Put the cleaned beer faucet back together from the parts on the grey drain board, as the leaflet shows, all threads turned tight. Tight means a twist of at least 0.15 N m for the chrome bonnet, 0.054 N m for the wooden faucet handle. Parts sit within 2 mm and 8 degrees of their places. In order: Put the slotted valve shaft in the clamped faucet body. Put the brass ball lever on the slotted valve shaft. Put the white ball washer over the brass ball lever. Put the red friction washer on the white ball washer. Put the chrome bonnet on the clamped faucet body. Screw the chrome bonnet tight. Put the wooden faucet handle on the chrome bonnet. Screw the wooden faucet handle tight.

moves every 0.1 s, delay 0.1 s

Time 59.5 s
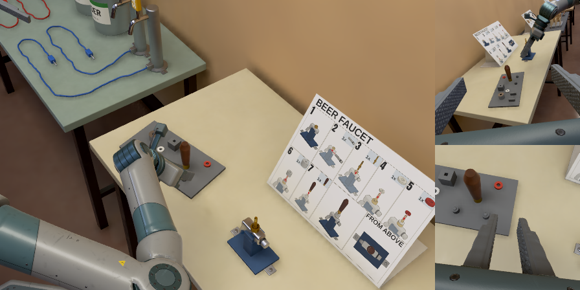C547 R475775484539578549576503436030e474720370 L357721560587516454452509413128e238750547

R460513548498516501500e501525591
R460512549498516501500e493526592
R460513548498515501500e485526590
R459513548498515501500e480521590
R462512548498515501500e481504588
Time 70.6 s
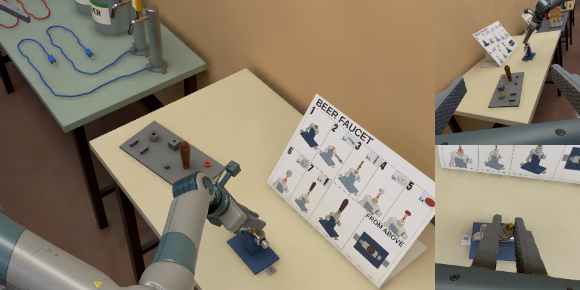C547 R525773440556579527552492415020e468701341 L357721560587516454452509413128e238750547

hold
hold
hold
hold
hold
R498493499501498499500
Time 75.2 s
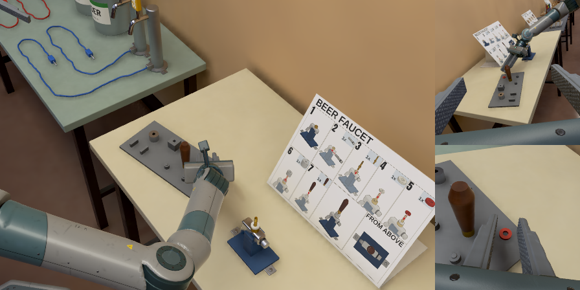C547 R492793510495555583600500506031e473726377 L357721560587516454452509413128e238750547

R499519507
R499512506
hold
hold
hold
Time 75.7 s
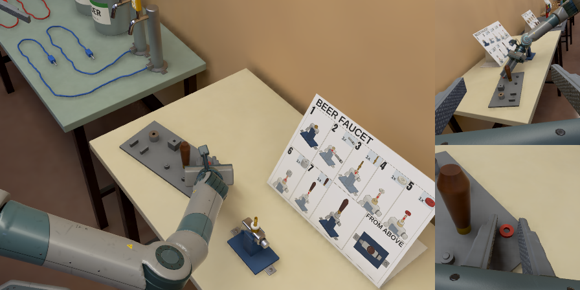C547 R492798512495555583600500506031e472730380 L357721560587516454452509413128e238750547

hold
R500499499500500500496
hold
hold
R499499499500500500496
hold
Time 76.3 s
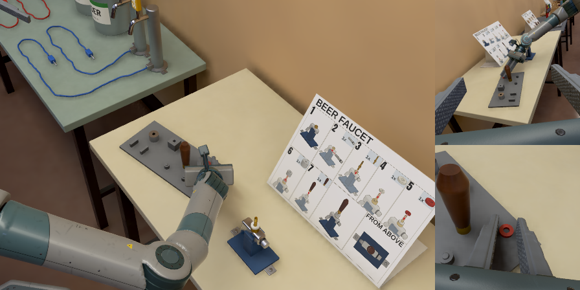C547 R492798512495555583600500506023e472730380 L357721560587516454452509413128e238750547

R499499499500500499496
hold
R499499499500500500496
hold
R500499499501500500496
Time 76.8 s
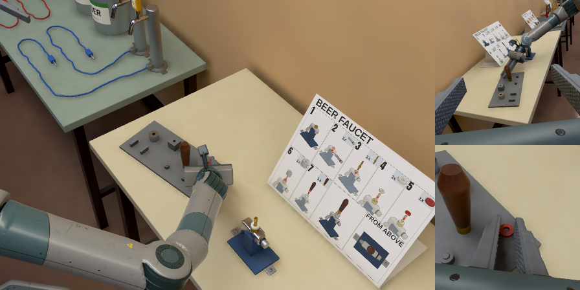C547 R492798512495555583600500506021e472730380 L357721560587516454452509413128e238750547

hold
hold
R500494499500500500500e503492502
R500486498499501500500e508481501
R502477493498502500500e511471496
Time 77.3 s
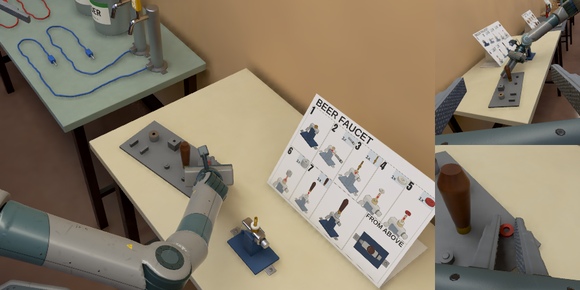C547 R492797512495555584600499506021e472728380 L357721560587516454452509413128e238750546

R505472484497503500500
R512470471496504501500
R517470459496505501500
R522472449495506501500
R523473444495506501500
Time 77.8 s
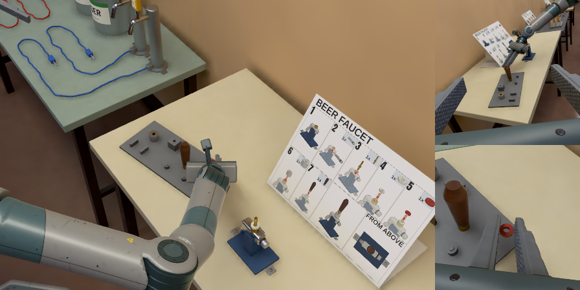C547 R497785500500559581600500499021e476714370 L357721560587516454452509413128e238750546

R524473442495505500500
R524473442495505500500
R524473442495506500500
R524473442495506501500e488475459
R524473442495506501500
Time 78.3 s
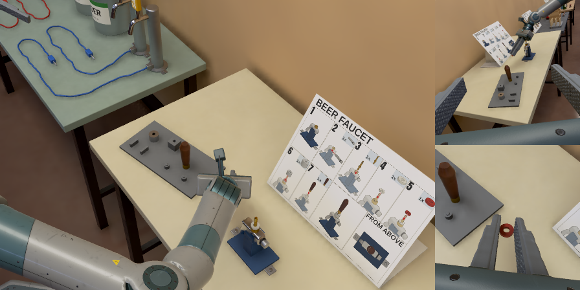C547 R508774476507565576600500491021e472703351 L357721560587516454452509413128e238750547

R524473442495506501500
R524473442495506501500
R524473442495506500500
R523475444495505500500
R521478450495505500500
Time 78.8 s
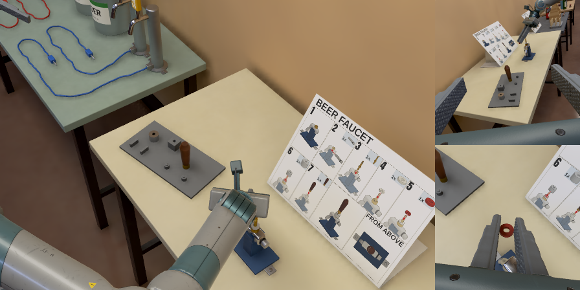C547 R518763452513570570598500482021e465696335 L357721560587516454452509413128e238750547

R517486460496505501500
R511495472
R506501484
hold
R501501497
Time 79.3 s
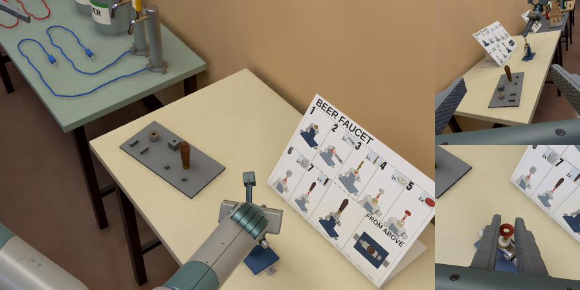C547 R523761441515572567598500478021e462694330 L357721560587516454452509413128e238750547

hold
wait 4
R498499500
hold
hold
R499499500
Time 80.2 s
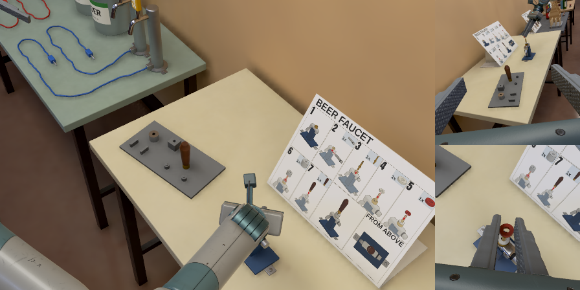C547 R523761441515572567598500478021e461694330 L357721560587516454452509413128e238750547

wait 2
R499500500501500501500
R499502500502500504500
R500504500503500505500
R500505499
R500505499
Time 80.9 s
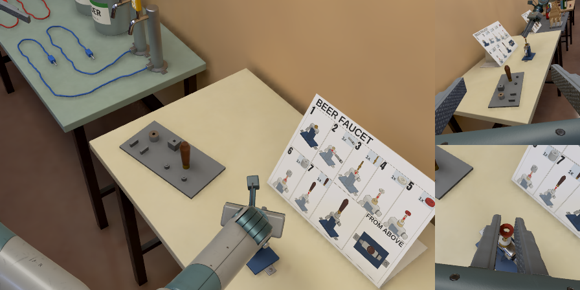C547 R523763441512571569597505478021e462695331 L357721560587516454452509413128e238750547

R499505499
R499506500
R499506500
R499506500
R499506500
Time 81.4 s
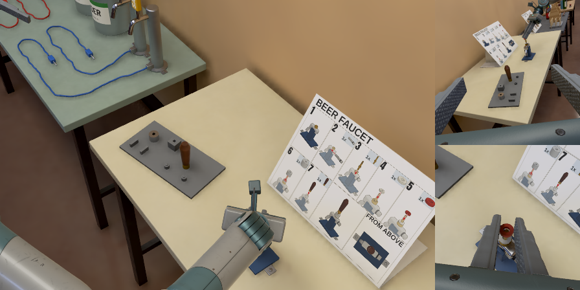C547 R523765441512571569597505478021e462696331 L357721560587516454452509413128e238750547

R499506500
R499506500
R499505500
R499506499
R499505499502500500500
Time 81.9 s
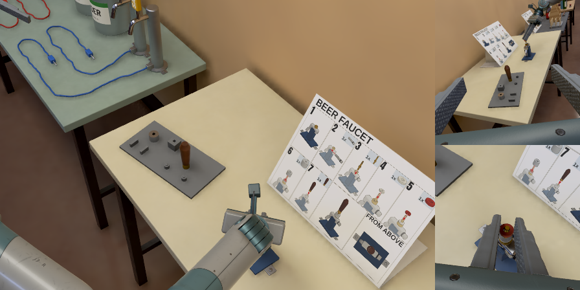C547 R523768441512571569597505478021e462697332 L357721560587516454452509413128e238750547

R499504499506500499500
R499503499510500498500
R499503498512500497500
R499502498513500497500
R499502498513501497500
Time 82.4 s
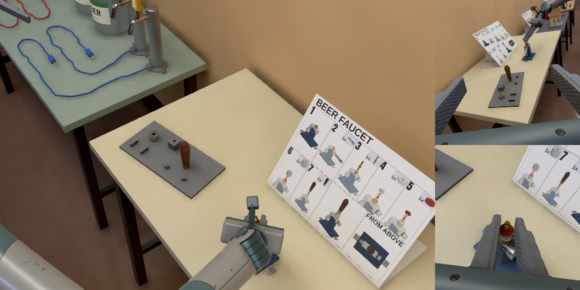C547 R523770441513562577598506479021e460701329 L357721560587516454452509413128e238750547

R499501499511501497500
R499502499
R499502499504500499500
R499502500
R499502500
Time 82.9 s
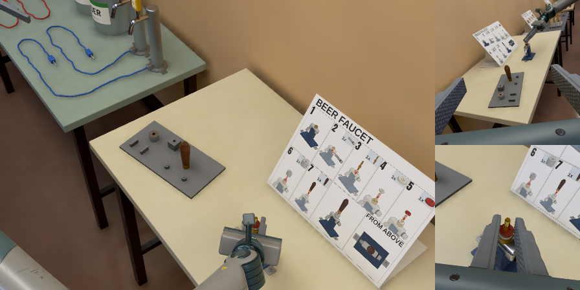C547 R523771440515553583598506479021e458704327 L357721560587516454452509413128e238750547

hold
hold
R499500500499500500526
hold
R499499500
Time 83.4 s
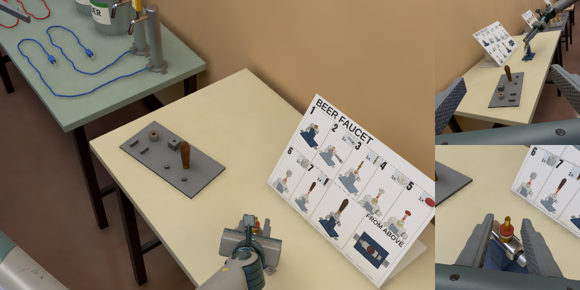C547 R523772440515553583598506479047e458704327 L357721560587516454452509413128e238750547

hold
hold
hold
R499497499
R498489495498499500500
R496479491496498500500
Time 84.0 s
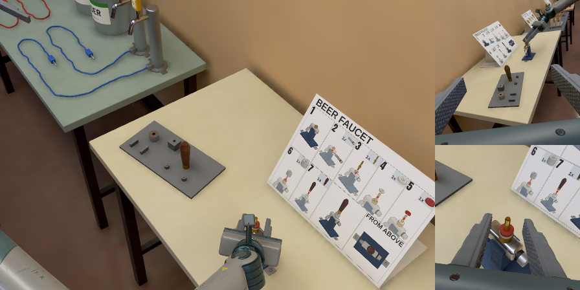C547 R523771440515554583598505479047e458704327 L357721560587516454452509413128e238750547

R494469488493497499500
R490464490491496499500
R483466507490495499500e503478500
R474473526488495500500e511483512
R467484543487494499500
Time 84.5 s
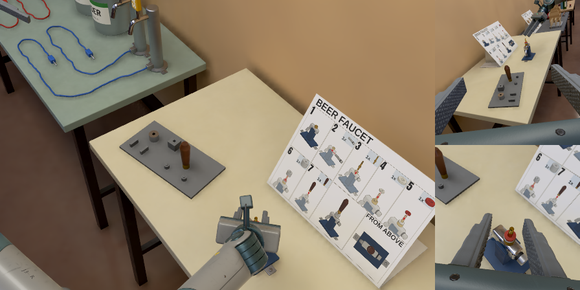C547 R518758440511563577599502484047e458695325 L357721560587516454452509413128e238750547

R463493552486494499500
R460499556486494499500
R459501557486494499500
R459501556486494499500e531492556
R459501556486494499500
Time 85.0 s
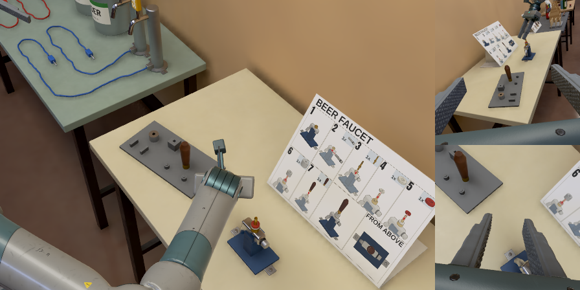C547 R502758463506578563600499493047e469693342 L357721560587516454452509413128e238750547

R460501556486494499500
R460501556486494499500
R460501556486494499500e523488578
R459502556486494499500
R460506554486494499500
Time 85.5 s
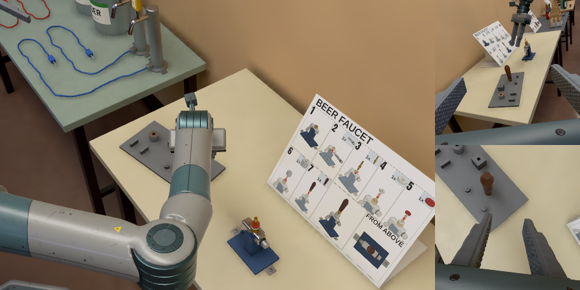C547 R486759487502589546600497502047e479688371 L357721560587516454452509413128e238750547

R460512553486494499500
R462520552486494499500
R463526550486494499500e496501590
R464530549486494499500
R464531548486494499500
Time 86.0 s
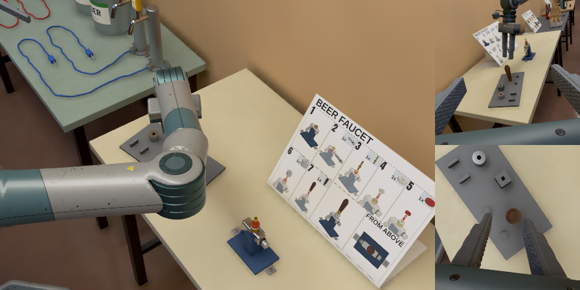C547 R470767509499596526599497512047e480688408 L357721561587516454452509413128e238750547

R464532548486494498500
R465532548487494498500
R466531546487494498500
R469529543488495499500
R473523535490496499500
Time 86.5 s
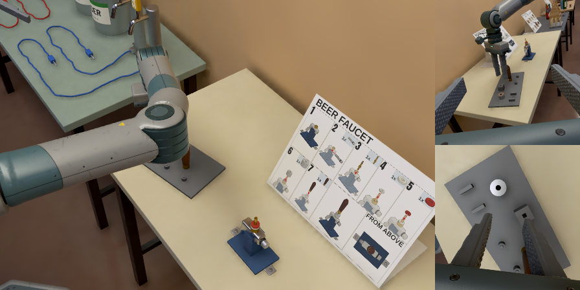C547 R456781529499600506598499521047e468694443 L357721561587516454452509413128e238750546

R481516525493497499500
R489508514
hold
hold
hold
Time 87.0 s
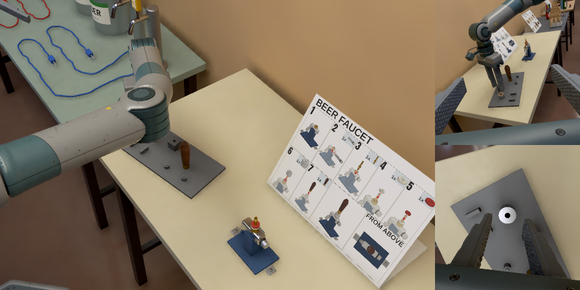C547 R451785536500600500597500524047e461697454 L357721560587516454452509413128e238750547

hold
hold
hold
hold
R500499497
hold
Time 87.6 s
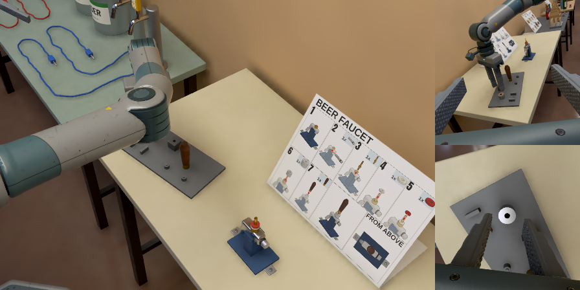C547 R451785537500600500597500524047e461697454 L357721561587516454452509413128e238750546

hold
R500499498
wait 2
R500510498
R500521499
R500528499
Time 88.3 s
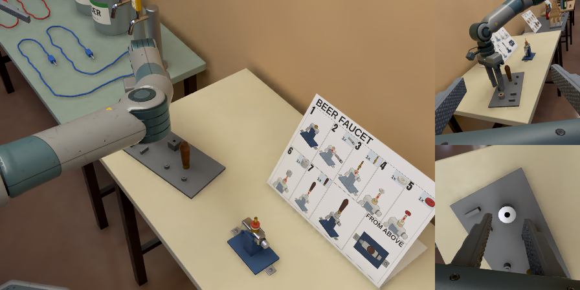C547 R451787536500600500597500523047e461699454 L357721561587516454452509413128e238750546

R500527499
R500524499
R499521499
R499514498
hold
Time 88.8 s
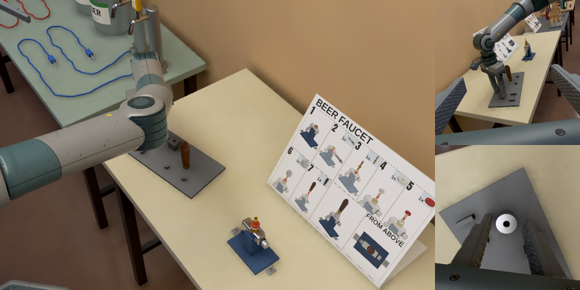C547 R451798536500600500597500523047e459705455 L357721561587516454452509413128e238750546

hold
hold
hold
R499499499500500500476
hold
hold
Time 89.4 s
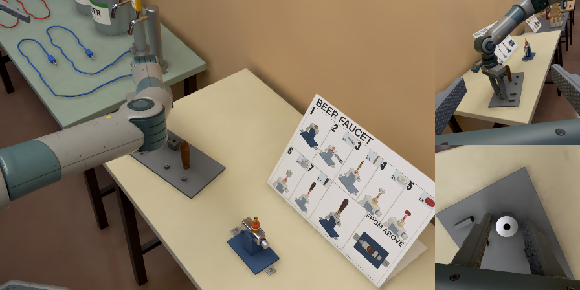C547 R451799536500600500597500524030e459705455 L357721561587516454452509413128e238750546

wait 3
R500494498500498500490
R500486498500496500500
R502477492500493500500
R505473481500490500500
R509473466500487500500
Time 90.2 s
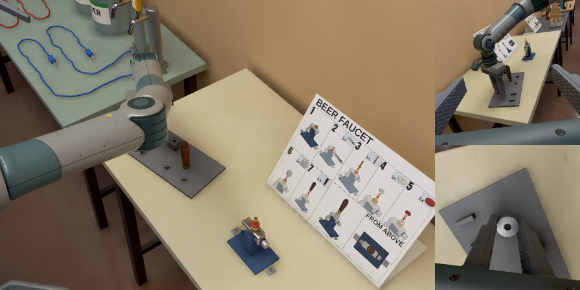C547 R451795535500600500596500529030e461701453 L357721561587515454452509413128e238750546

R514476452500485501500e529479457
R517478442500483501500
R519480437499483501500
R519480435499482501500
R519480435499483501500
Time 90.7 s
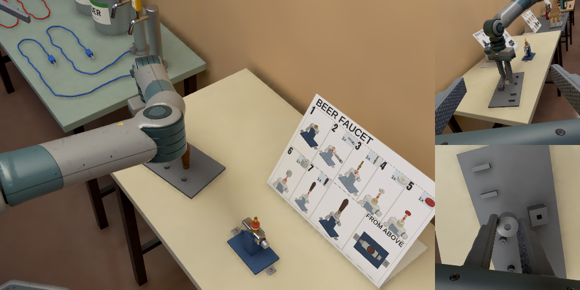C547 R457785515500600501587499549030e474693431 L357721560587516454452509413128e238750547

R519481435499482500500
R519481435499482500500
R522481436499482500500e512484440
R526481438499482501500e509483440
R533481443499482501500
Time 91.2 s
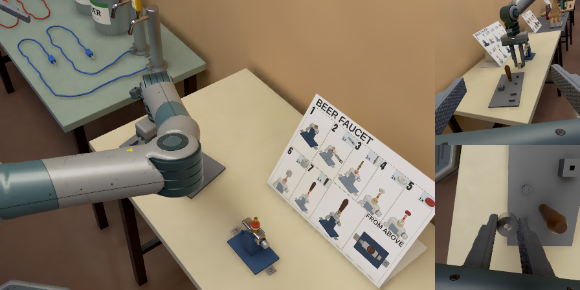C547 R466777489501600500571499570030e480686405 L357721560587515454452509413128e238750547

R540482448499482501500
R547483453500483500500
R551484455500483500500
R552484456500483499500
R552483457499482499500e497494466
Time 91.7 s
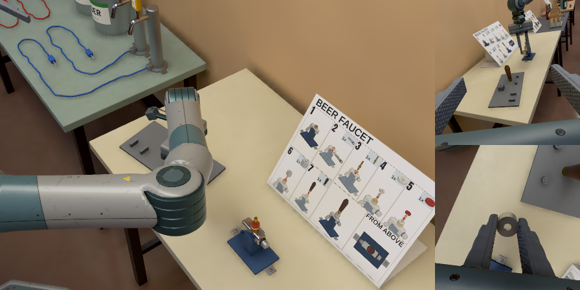C547 R484770468499600500551500586030e481683383 L357721561587516454452509413128e238750547

R552483458499482499500e496493468
R552483458499482500500e496494473
R552484458500483500500e495495473
R552484458500483500500e496496479
R549485460500483499500
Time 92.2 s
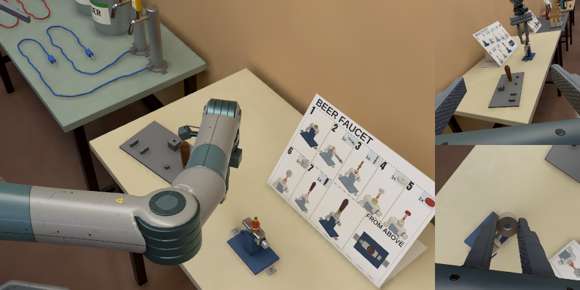C547 R506764451499600500527500596030e479681370 L357721560587516454452509413128e238750546

R544487464500483499500
R534493472500486499500
R524500480
R514505488
hold
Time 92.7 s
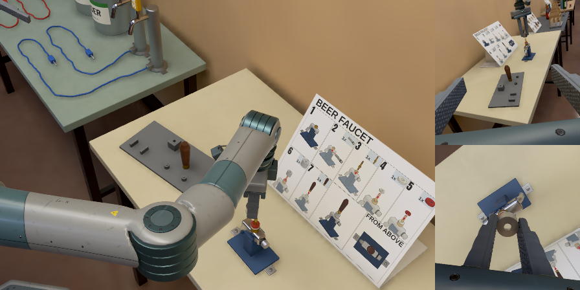C547 R522761439499600500508500600030e478681366 L357721560587516454452509413128e238750546

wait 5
R499499500
hold
hold
R498500500
R498503500
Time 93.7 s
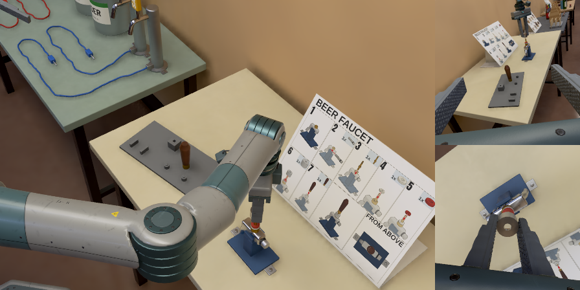C547 R523762438500600500508500600030e478681366 L357721560587516454452509413128e238750546

R498505500
R499506500
R499506500
R499506499500500499500
R499507499
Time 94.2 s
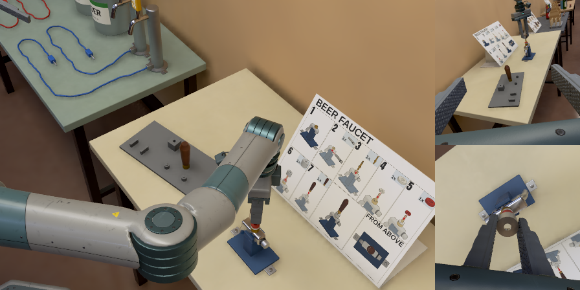C547 R523764438500600500508500600030e478683367 L357721560587516454452509413128e238750546

R499507499
R499507499
R499506499
R500506499
R500506499
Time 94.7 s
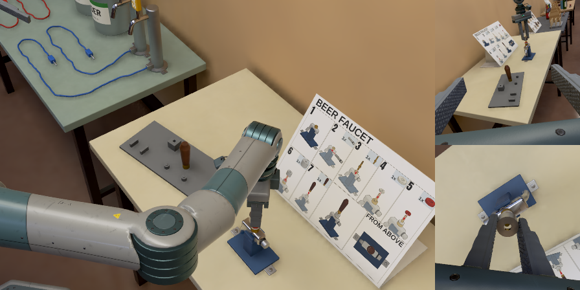C547 R523767438501600500508500600030e478684367 L357721560587516454452509413128e238750546

R499506500
R499506500
R499506499
R499507499
R499507499
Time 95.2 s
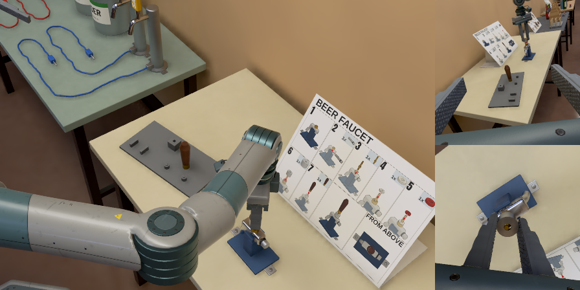C547 R523770438501600500508500600030e478685367 L357721560587516454452509413128e238750546

R499506499
R500505499
R500505499
R499499499
R499499500
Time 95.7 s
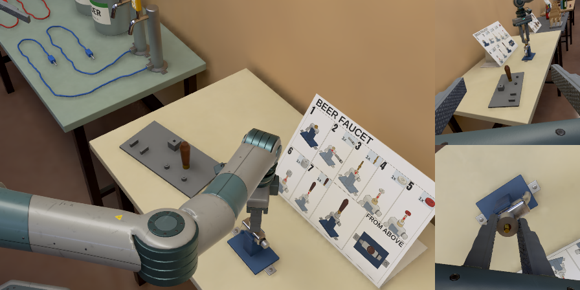C547 R523772438501600500508500600030e479686367 L357721560587516454452509413128e238750546

hold
hold
hold
hold
hold
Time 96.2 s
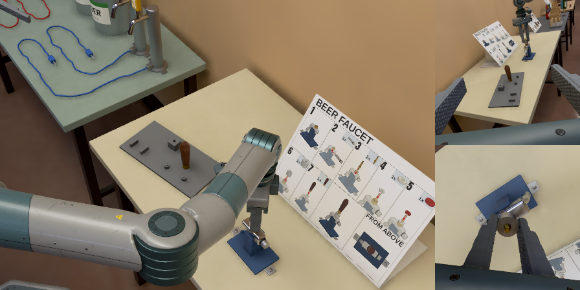C547 R523772439501600500508500600030e479686367 L357721560587516454452509413128e238750546

R500495499
R500492499
hold
R499495499
hold
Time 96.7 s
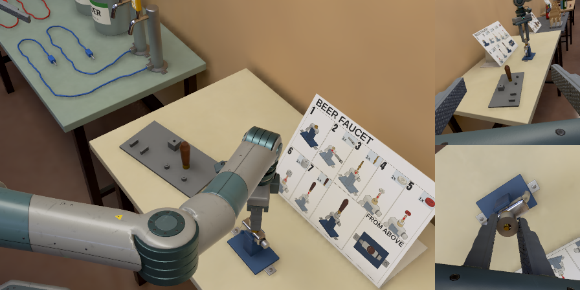C547 R523770438501600500508500600030e478685367 L357721560587516454452509413128e238750546

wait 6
R499500498
R500502498
R500504497500500501500
R500505498
R499505498
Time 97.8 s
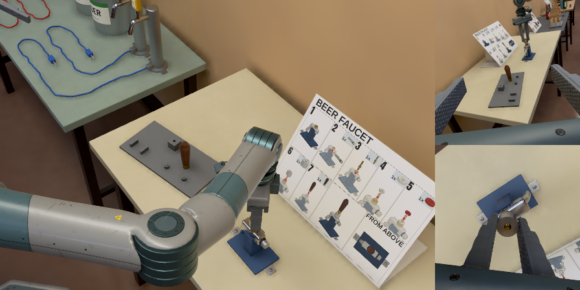C547 R523771438500600500508500600030e478686367 L357721560587516454452509413128e238750546

R499505499
R499505499
R499499499
hold
hold
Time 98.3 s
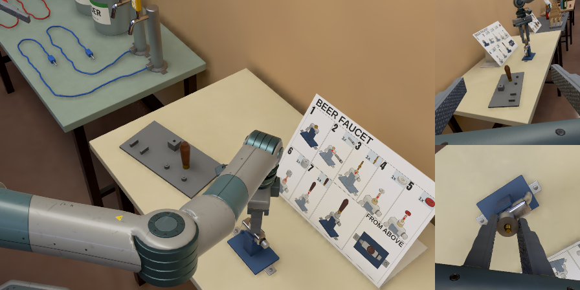C547 R523773438500600500508500600030e479687367 L357721560587516454452509413128e238750546

hold
hold
hold
R499495499
R499492499
R499492499
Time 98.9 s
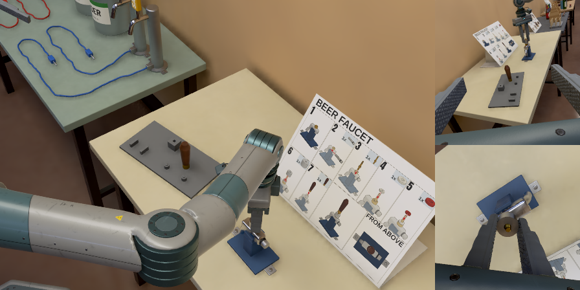C547 R523772438500600500508500600030e478686367 L357721560587516454452509413128e238750546

hold
hold
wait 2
R499500500
R499502500
R500505500
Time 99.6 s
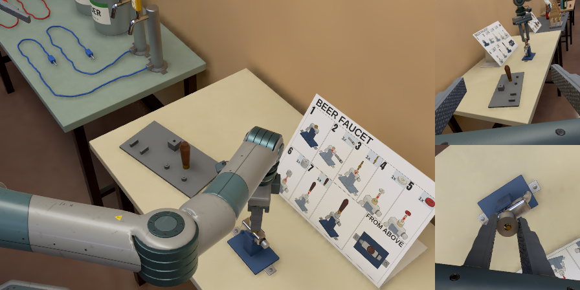C547 R523770438500600500508500600030e478686367 L357721560587516454452509413128e238750546

R500506500500500499500
R500506500
R499505499
R499504499
R499503499
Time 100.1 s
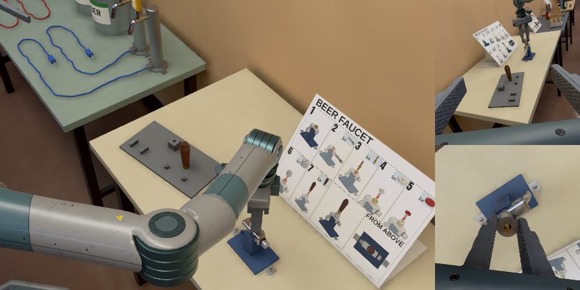C547 R523773438501600500508500600030e479687367 L357721560587516454452509413128e238750546

R499502499
R499502499
R499502499
hold
hold
